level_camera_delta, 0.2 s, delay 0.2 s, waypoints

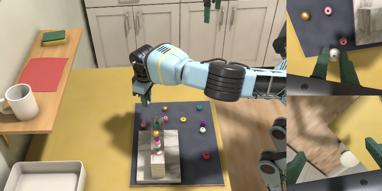R 235 677 1184, 0 100 0, -50 0 -87, 110. L -49 848 863, -1 100 2, -43 1 -90, 20. Camera 974, -5 69 73, 100 7 0

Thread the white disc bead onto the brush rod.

R500500500 L520430430499500500480
